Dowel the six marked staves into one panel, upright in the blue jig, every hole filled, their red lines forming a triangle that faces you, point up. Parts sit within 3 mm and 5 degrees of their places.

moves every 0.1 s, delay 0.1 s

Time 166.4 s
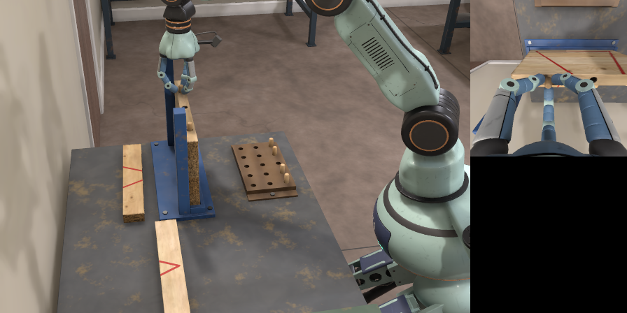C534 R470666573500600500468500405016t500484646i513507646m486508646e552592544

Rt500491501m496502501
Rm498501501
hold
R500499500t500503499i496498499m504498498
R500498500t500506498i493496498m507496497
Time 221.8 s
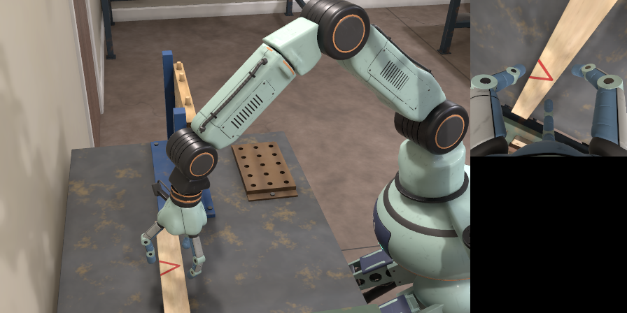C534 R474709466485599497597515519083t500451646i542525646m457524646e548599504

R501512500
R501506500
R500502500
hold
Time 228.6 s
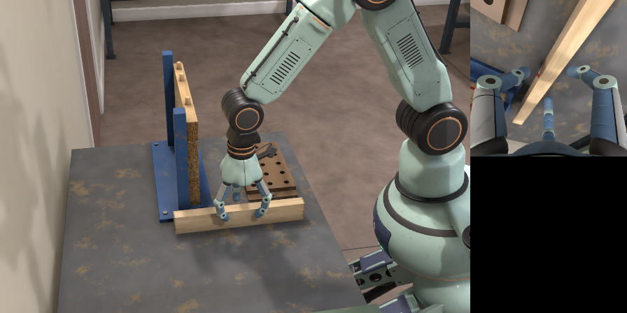C534 R506708506500600500520500402068t500458646i536521647m464521647e564582522

hold
R500500500500500501500
hold
hold
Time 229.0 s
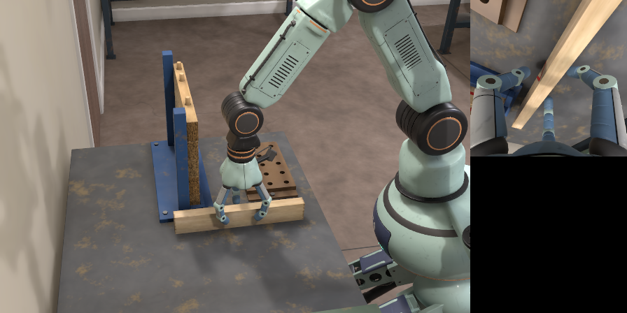C534 R506710506500600500520500402068t500458646i536521647m464521647e564582522

Rt500506500i495497500m505497500
Rt500512500i490494500m511494500
Rt500512500i490494500
Rt500512500i489494500m511494500
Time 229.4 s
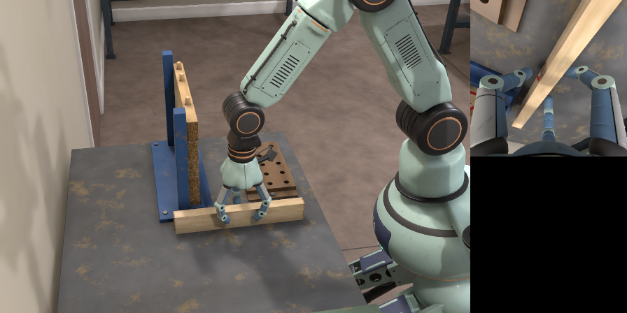C534 R507709506499600500520500402053t500467647i530517647m470517647e564582522

Rt500512500i489494500m511494500
Rt500501499i498499499m502499499
Rt500503498i495497497m505497497
Rt500507496i492494495m508494495
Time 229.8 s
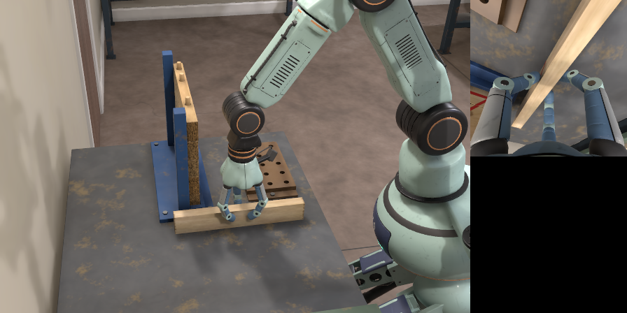C534 R507709506499600500520500402034t500476647i522513647m479513647e564582522

R500498500t500510497i489493495m511492495
R501491500m508494496
R503482500500501500500t500511496i494494497m506494497
R514474501500504499500i493494497m507493497
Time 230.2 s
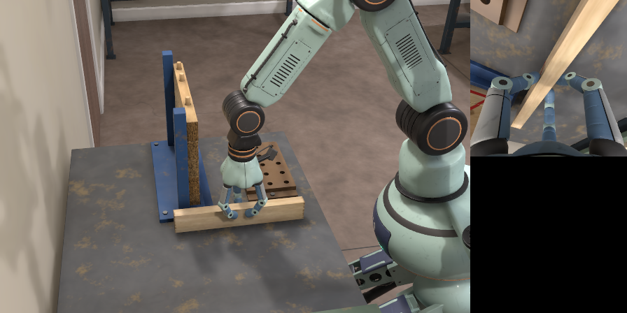C534 R507708506499600500520500402026t500476646i515511644m485511644e565582522

R526470502499508499500
R536469503499512499500
R539469505500515498500
R532470510500517497500
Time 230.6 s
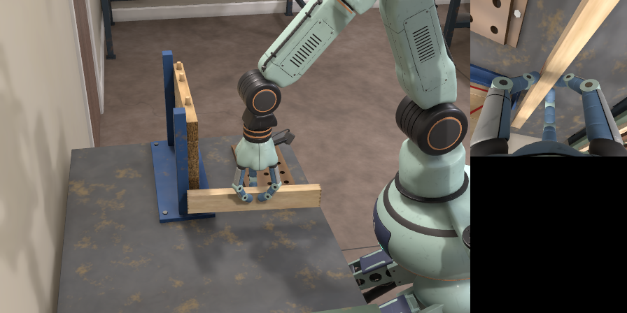C534 R517696507500600499509499400023t500476646i512511643m487511644e579575525

R519472514500518498500
R503472520500520499500
R490471524501522499500
R480470527501524499500
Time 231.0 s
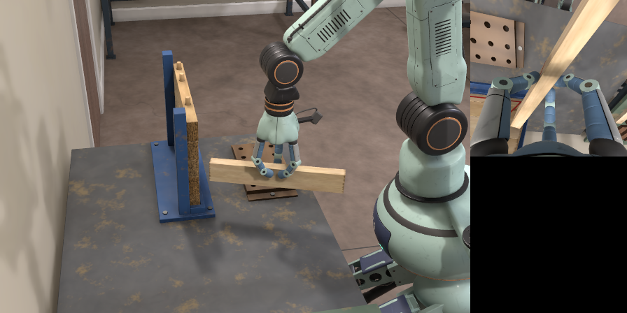C534 R525683513501600499482499402023t500476646i512511643m487511644e595570529

R475470529501524500500
R475471530501524500500i497493498
R474470530501524500500
R473470529501523500500
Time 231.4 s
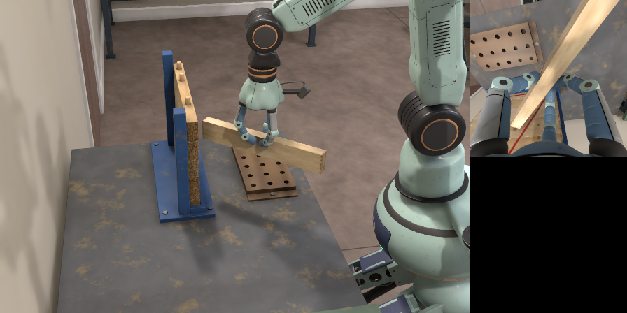C534 R516670525501600499448500415023t500476646i512511643m487511644e594570529

R473471529501523500500
R472470529501523500500
R473471529501523501500
R473471529501523501500
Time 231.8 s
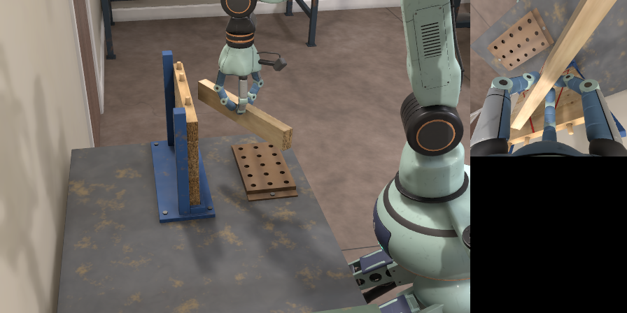C534 R502655540501600499419500442023t500476646i512511643m488511644e585573530

R475472528501522500500
R477475525501520500500
R480479521501517501500
R486485515501512501500
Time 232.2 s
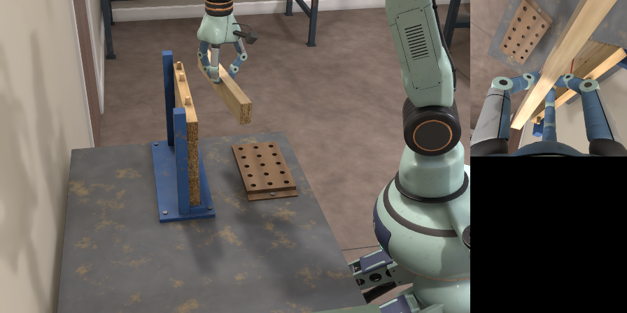C534 R493645550501600499405500467023t500476646i512511643m488511644e578575532

R491490510501508501500
R496495505
R499498502500501500500
R500499500
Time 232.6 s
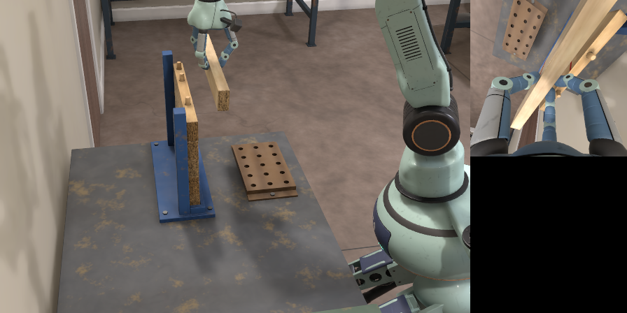C534 R488640555499600500402500480023t500476646i512511643m488511644e574577534

hold
R499499499
R491498498
R482496497500500499500
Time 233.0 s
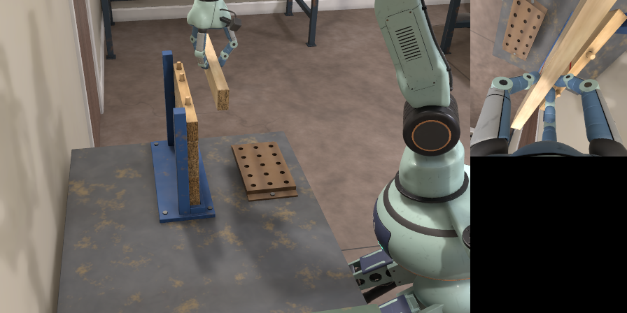C534 R488640555500600500402500480023t500476646i512511643m488511644e573577534

R475495496499500498500
R472496495499500498500
R474499495500500498500
R479502496
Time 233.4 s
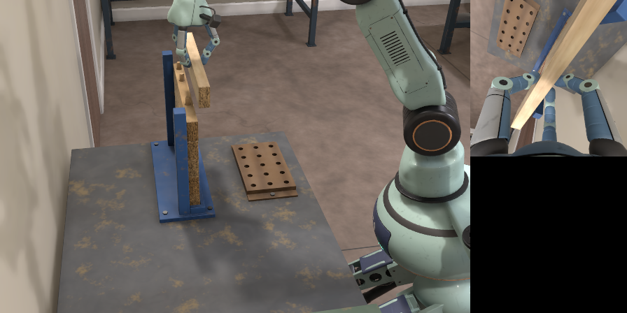C534 R477638553502600499402502480023t500476646i512511643m488511644e562583536

R486506497
R493509499
R498510500
R500511500
